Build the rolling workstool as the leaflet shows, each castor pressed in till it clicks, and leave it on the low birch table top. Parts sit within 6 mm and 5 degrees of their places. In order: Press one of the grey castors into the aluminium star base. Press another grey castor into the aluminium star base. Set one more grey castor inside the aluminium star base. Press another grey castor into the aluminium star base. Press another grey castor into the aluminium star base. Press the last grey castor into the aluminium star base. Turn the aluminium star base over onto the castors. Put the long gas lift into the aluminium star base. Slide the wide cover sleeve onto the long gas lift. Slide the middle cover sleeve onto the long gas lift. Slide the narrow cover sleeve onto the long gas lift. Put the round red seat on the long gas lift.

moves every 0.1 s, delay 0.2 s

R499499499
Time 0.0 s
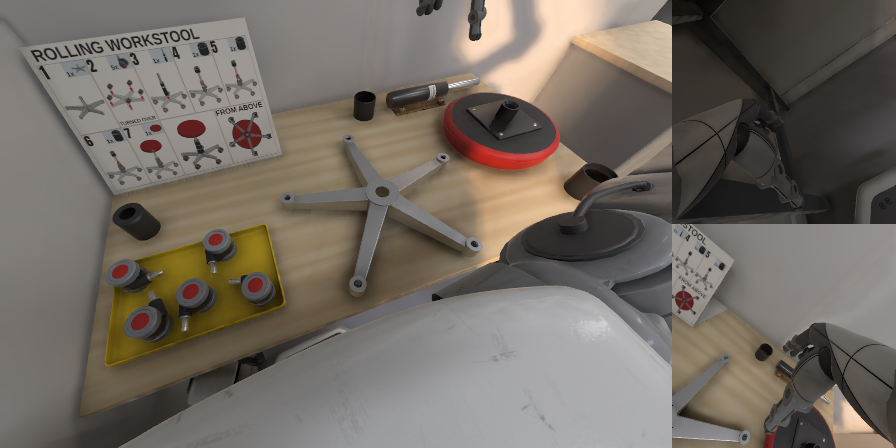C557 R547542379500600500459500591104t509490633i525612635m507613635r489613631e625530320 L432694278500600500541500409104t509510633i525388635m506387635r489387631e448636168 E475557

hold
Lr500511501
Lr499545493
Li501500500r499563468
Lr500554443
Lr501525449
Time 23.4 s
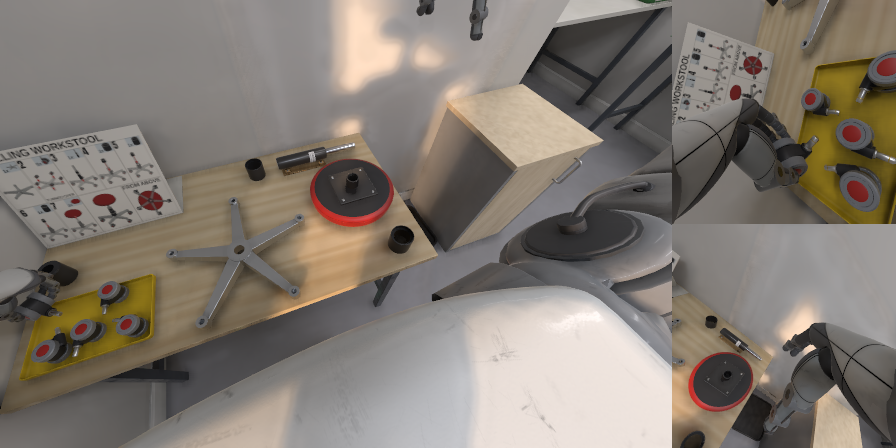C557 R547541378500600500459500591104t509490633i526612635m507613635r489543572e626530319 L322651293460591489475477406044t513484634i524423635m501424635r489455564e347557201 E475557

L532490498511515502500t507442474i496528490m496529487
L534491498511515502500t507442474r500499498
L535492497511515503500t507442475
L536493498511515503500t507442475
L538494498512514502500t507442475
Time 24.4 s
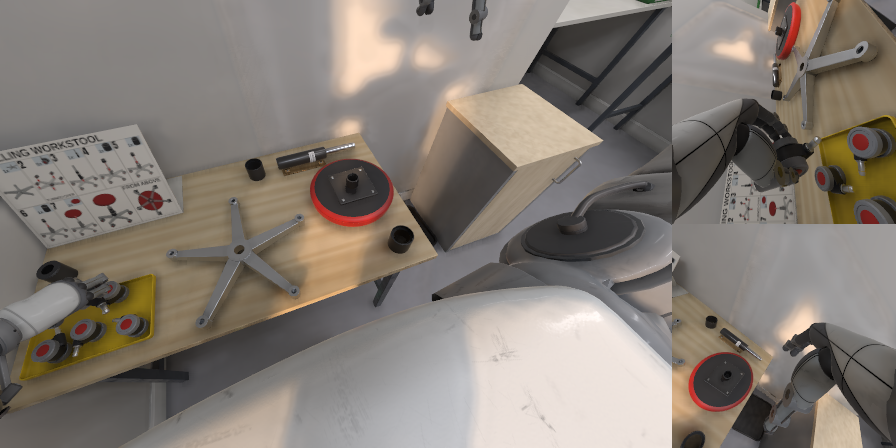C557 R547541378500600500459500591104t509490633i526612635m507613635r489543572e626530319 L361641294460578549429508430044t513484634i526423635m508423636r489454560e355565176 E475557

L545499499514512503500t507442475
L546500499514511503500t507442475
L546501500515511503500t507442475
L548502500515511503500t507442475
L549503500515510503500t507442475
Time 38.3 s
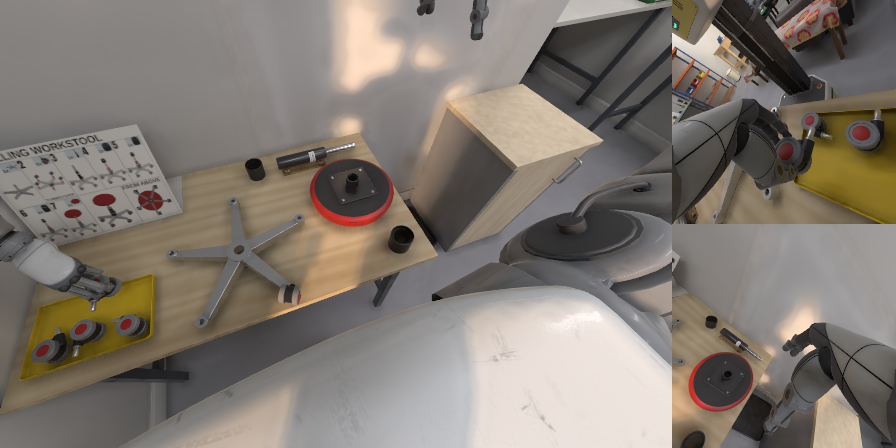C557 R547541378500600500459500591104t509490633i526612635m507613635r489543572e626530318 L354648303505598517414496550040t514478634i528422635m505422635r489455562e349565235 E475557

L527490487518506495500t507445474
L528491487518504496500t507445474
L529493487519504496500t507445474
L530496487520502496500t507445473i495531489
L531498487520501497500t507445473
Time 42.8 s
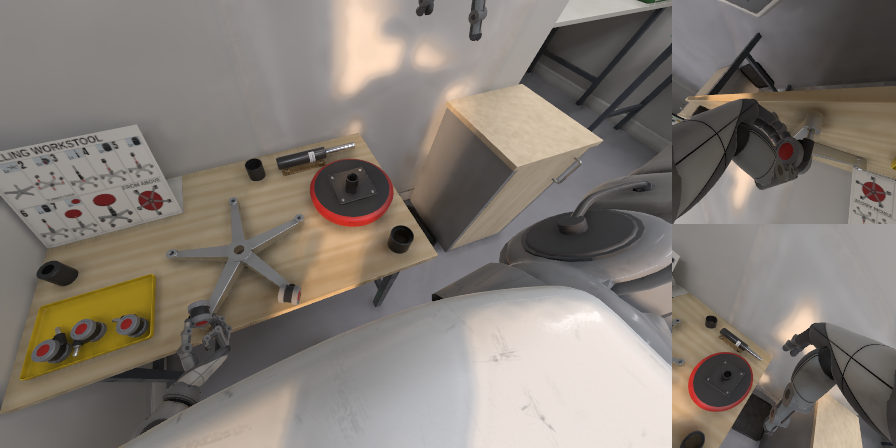C557 R547541379500600500459500591104t509490633i526612635m507613635r489543572e626530319 L417663282459499591436429470041t514478634i525421635m507422635r489454560e388610160 E475557

L499513499t506445474
L499516498t506443473i497529490m499526489
L498516498t508441472m499525488
Lt509438472
L496508496t509436473m500520490
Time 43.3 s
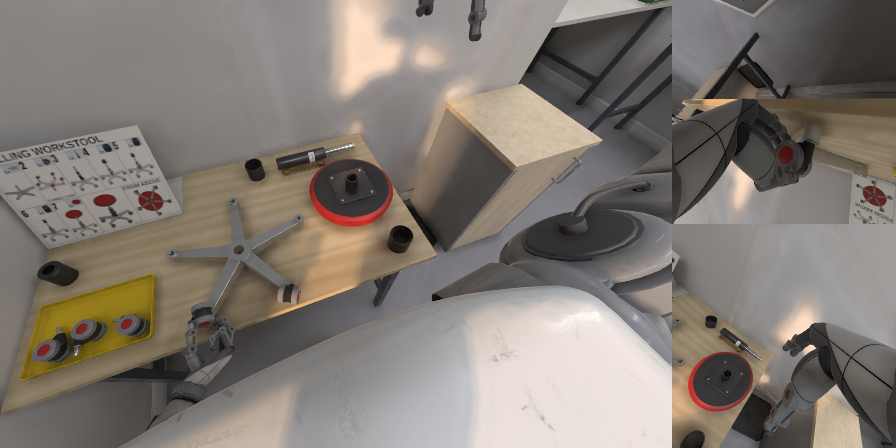C557 R547542379500600500459500591104t509490633i526612635m507613635r489543572e625530320 L416668283459497591436429469041t513485634i524428634m506427634r489454560e389613162 E475557

L496501496t509435473i499521492
L496495496t509436473
L497489496t509437473
L498488497t508440474i496525490m499524488
L500490498t507445475i495530488m499528486
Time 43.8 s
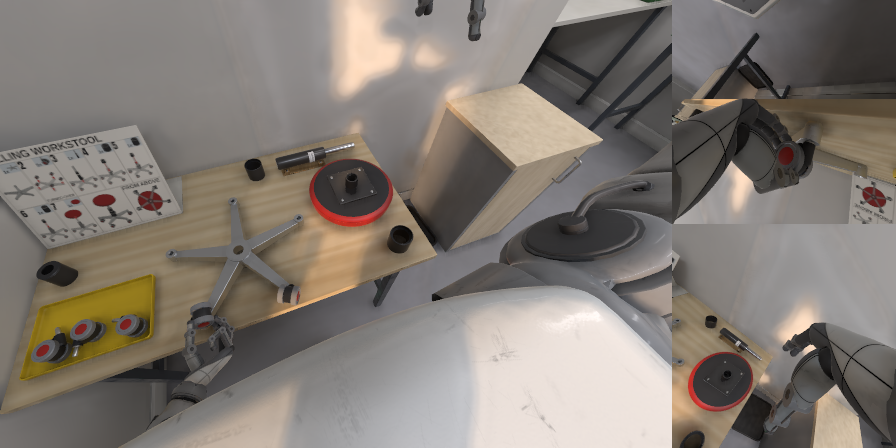C557 R547542379500600500459500591104t509490633i526612635m507613635r489543572e625530320 L417668283458499591436429470041t513484634i526427635m506427634r489454560e390613160 E475557

Lt507446475i495532488
Lt507446475
Lt507445475
Lt507445475
Lt507445475
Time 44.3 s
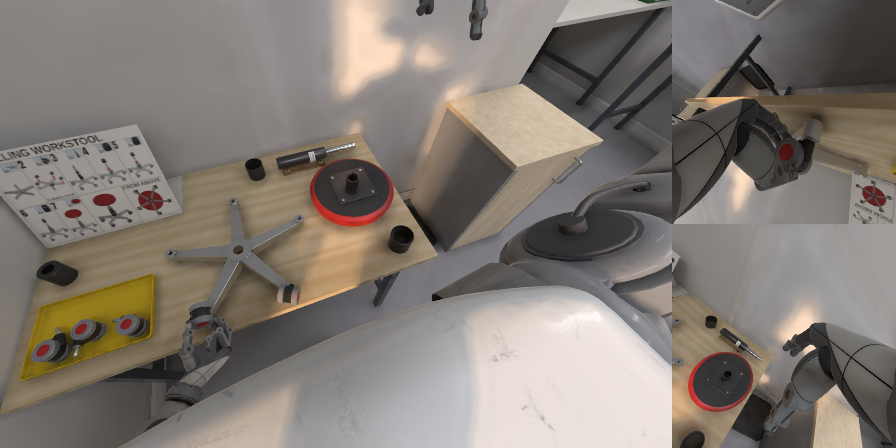C557 R547541379500600500459500591104t509490633i526612635m507613635r489543572e626530319 L417665282459500591435429471041t514480634i526423635m508423635r489454560e389611159 E475557

L500500499t503470492i498517495m499516494
L500504499t500501500i500501500m500501500
L500505500i500499500m500499500
L500502500
Lt500500499i499500500
Li499500500m500499500
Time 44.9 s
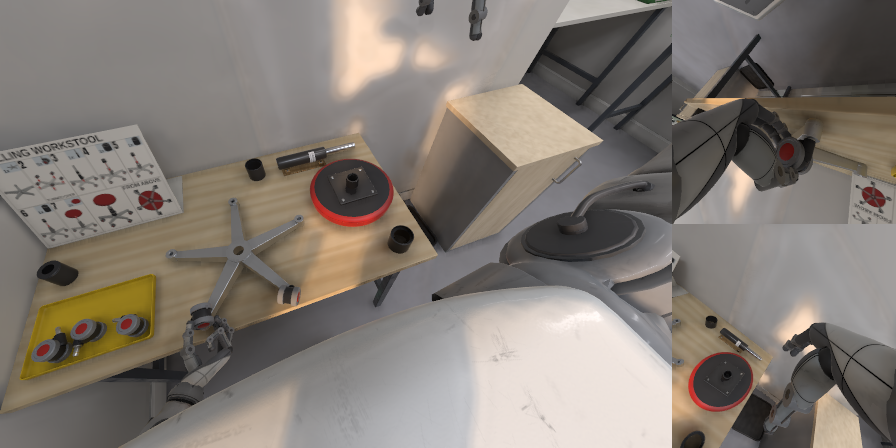C557 R547541379500600500459500591104t509490633i526612635m507613635r489543572e626530319 L417667282459500591435430471045t513482634i527420636m508421635r489454560e390612160 E475557

Lt499504500i499496500m500496500r500500501
Lt499506500i499492500m499491500r500502505
Lt499506500i500489499m499490500r500503507
Lt499505500i500490500m499490500r500503507
Lt500502501i500495500m500495500r500501506
Li500499500m500498500r500500504
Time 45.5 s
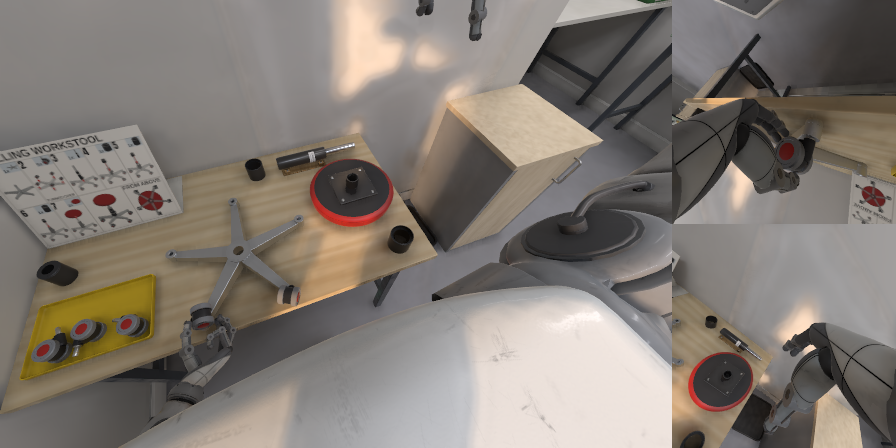C557 R547541379500600500459500591104t509490633i526612635m507613635r489543572e626530319 L417666282459500591436429470061t512488633i526410635m507411635r489456566e390612160 E475557

L503496491i500502500m500501500
L509489476t500499500i500502500r500500501
L505481473499501498500r500500501
L490474486497504496500m500501500
L480474498494507495500
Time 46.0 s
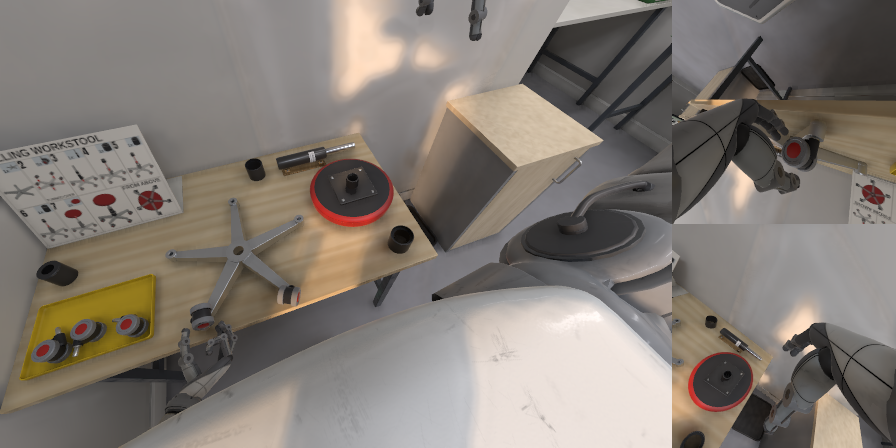C557 R547542379500600500459500591104t509490633i526612635m507613635r489543572e626530319 L419663276459500591435430471064t512489634i525409635m507409635r489457571e391609156 E475557

L479480502491509493500
L481486502489510491500
L481488501489511491500
L481489500488510492500
L480490501487510493500
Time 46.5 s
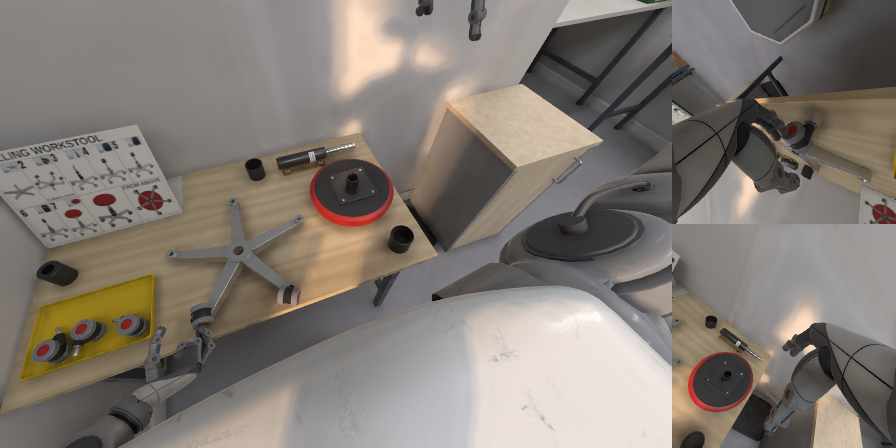C557 R547542379500600500459500591104t509490633i526612635m507613635r489543572e626530319 L410654275475520595423436493063t512489634i525409635m507409635r489457571e372588159 E475557

L478491502487509493500
L477492502486509494500
L476492502485508495500
L474492502484507495500
L474493503484507495500
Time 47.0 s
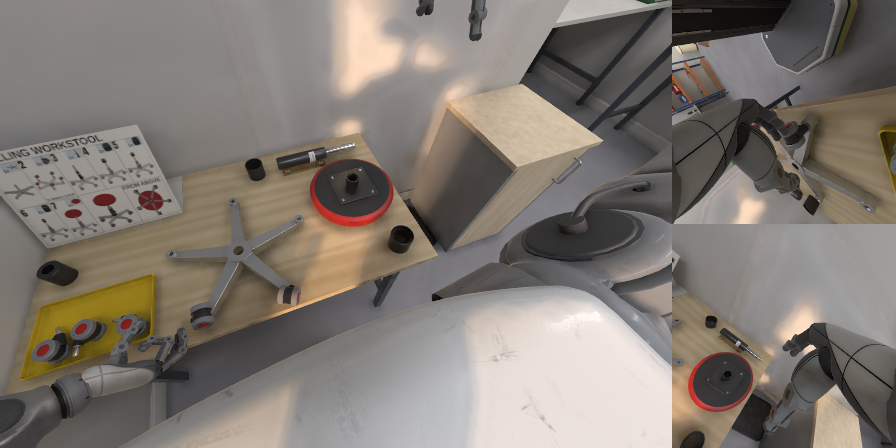C557 R547541379500600500459500591104t509490633i526612635m507613635r489543572e626530319 L399650276496546589417449522063t512489634i525409635m507409635r489457571e356564173 E475557

L473494503484507496500
L472495503483506497500
L472496504482505498500
L473497504482504499500
L472497505481504500500
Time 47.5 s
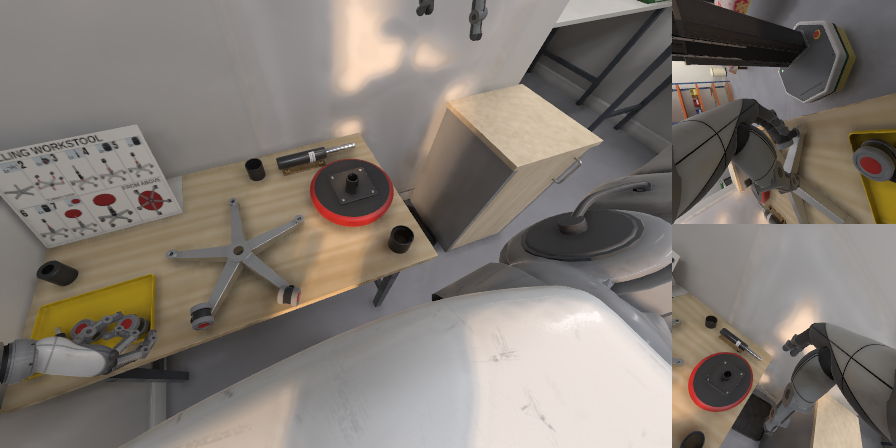C557 R547541378500600500459500591104t509490633i526612635m507613635r489543572e626530319 L385647277510570570418466546063t512489634i525409635m507409635r489457571e349551187 E475557

L472498505481503501500
L473500505482501502500
L473501505482500503500
L473501505481500503500
L474502505481499504500
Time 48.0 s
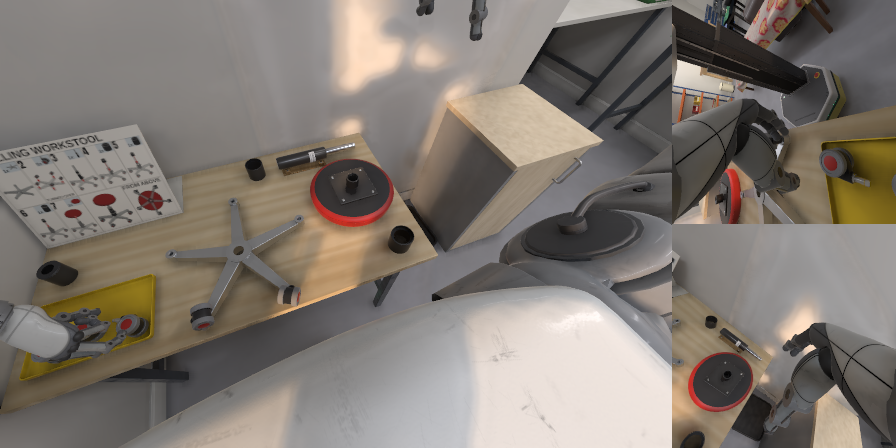C557 R547541378500600500459500591104t509490633i526612635m507613635r489543572e626530319 L370647278512590542420483558063t512489634i525409635m507409635r489457571e347553200 E475557

L474504505482498505500
L475505505482497505500
L477505505482496506500
L478507505483495507500
L479508505484494507500
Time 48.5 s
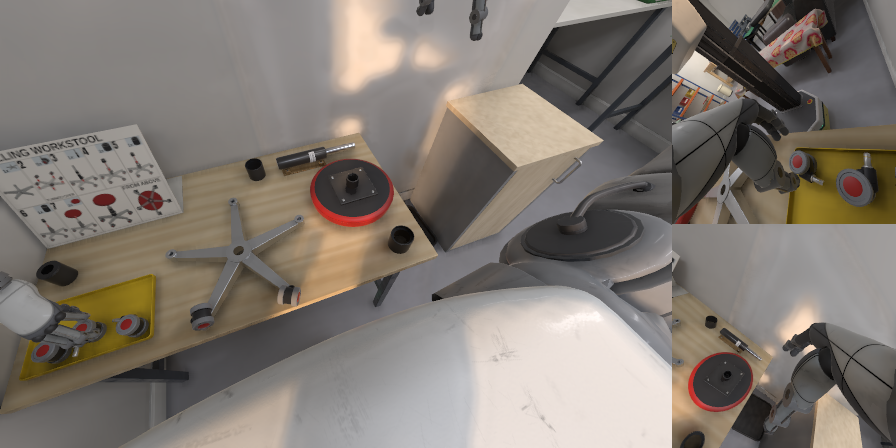C557 R547541378500600500459500591104t509490633i526612635m507613635r489543572e626530319 L355648280505599510419498558063t512489634i525409635m507409635r489457571e346559217 E475557

L481509504484493508500
L483509504485493508500
L484510504486492508500
L486512503486490508500
L488515503487490508500
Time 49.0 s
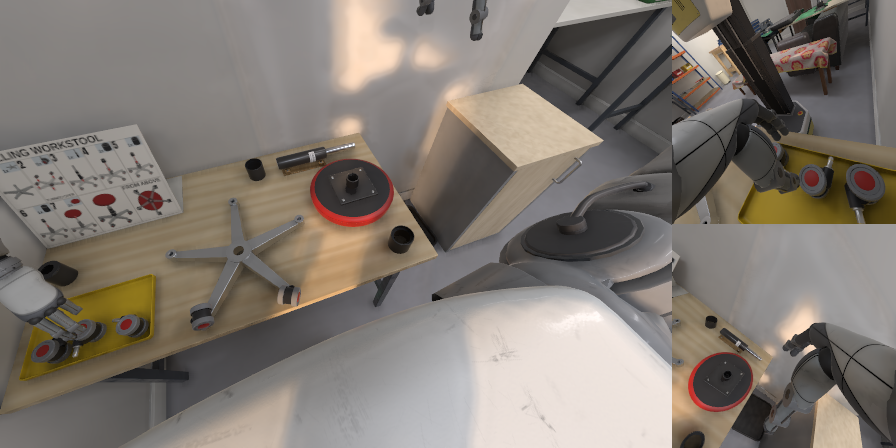C557 R547541378500600500459500591104t509490633i526612635m507613635r489543572e626530318 L343651281493598480412503547063t512489634i525409635m507409635r489457571e349565234 E475557

L490519502489491508500
L493516502493494506500
L497509500497497503500
hold
hold
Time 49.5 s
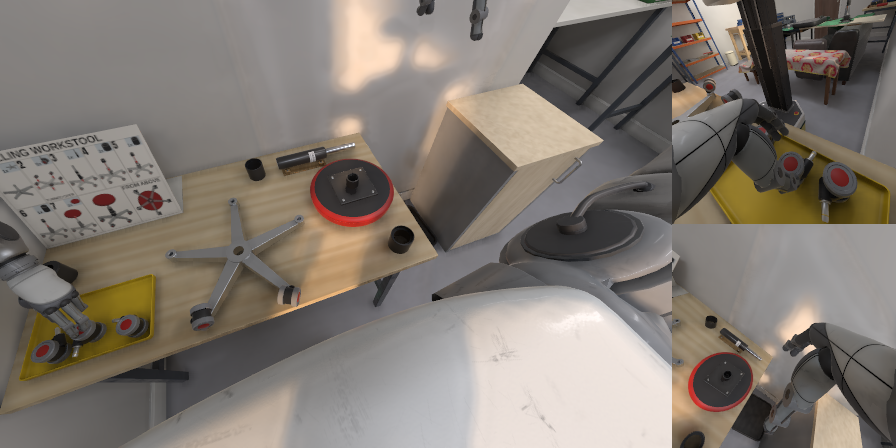C557 R547541378500600500459500591104t509490633i526612635m507613635r489543572e627530318 L337659282487591460405501531063t512489634i525409635m507409635r489457571e355574248 E475557

hold
hold
hold
hold
hold
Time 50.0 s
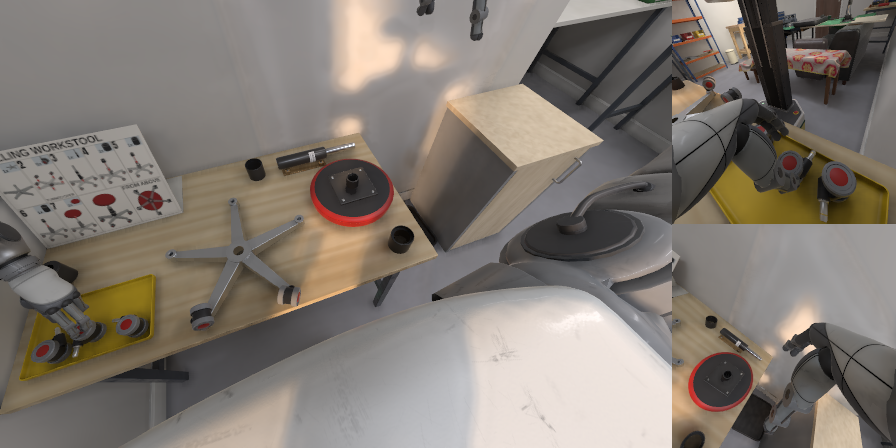C557 R547541378500600500459500591104t509490633i526612635m507613635r489543572e626530318 L337659282487591460405500531063t512489634i525409635m507409635r489457571e355575249 E475557

L501499499
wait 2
L501516499500496500500
L502532499499493500500t500499500i500502500m500502500
L501535499t501496500i500505500m500505500
L501528500501498501500m500505500
L501516499t501496500i500505500m500505500
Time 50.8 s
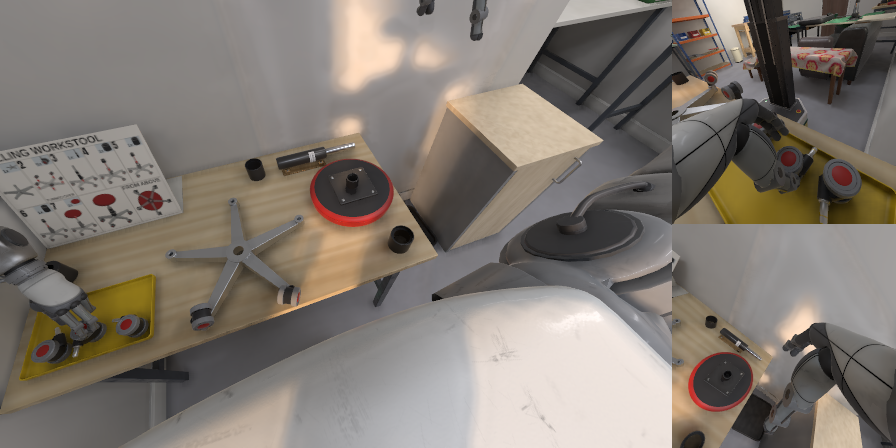C557 R547541378500600500459500591104t509490633i526612635m507613635r489543572e626530319 L337666282489590459403501526063t512489634i525409635m507410635r489457571e359581253 E475557

Lt501496500i500505500m500505500
Lt501496500i500505500m500505500
Lt501496500i500505500m500505500
L501499499t501496500i500505500m500505500
Lt501496500i500505500m500505500
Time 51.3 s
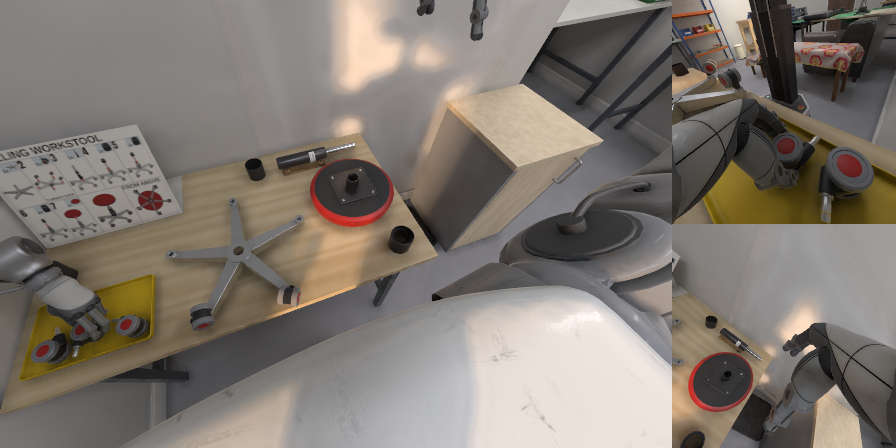C557 R547541378500600500459500591104t509490633i526612635m507613635r489543572e626530318 L337674282489591459403500524048t513483634i525418636m507418635r489457571e364588257 E475557

Lt501496500i500505500m500505500
Lt501496500i500501500m500505500
Lt500501500m500505500
Lt501489498i499507498m500505498
L501496499t503467490i498518495m499515494r500499497
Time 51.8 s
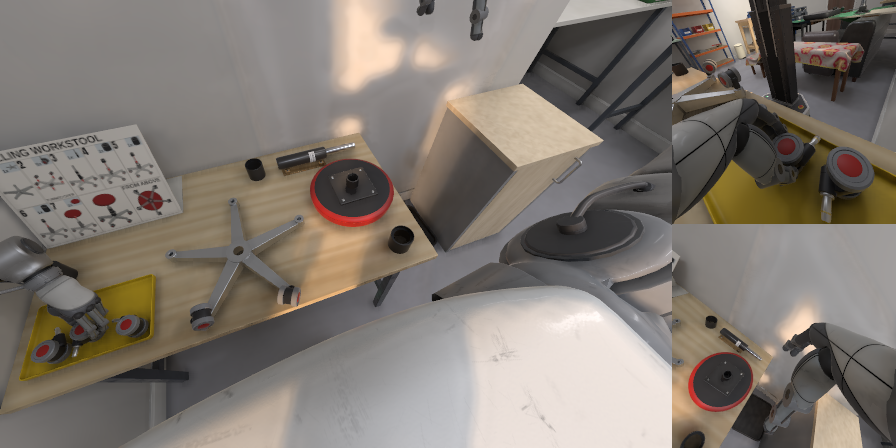C557 R547541378500600500459500591104t509490633i526612635m507613635r489543572e626530318 L337674282489591459403500524039t514479634i526422636m507425636r489457571e364588256 E475557

L504480504t507448478i497527491m499523489r500500497
L509462510t507446474i497529490m499526487r500500497
L515455517503501499500t507447474i497530490m499527487r500500497
L521458524506501497500t507447474i496530489r500500497
L523464529511501495500t507448474i495529490r500500497
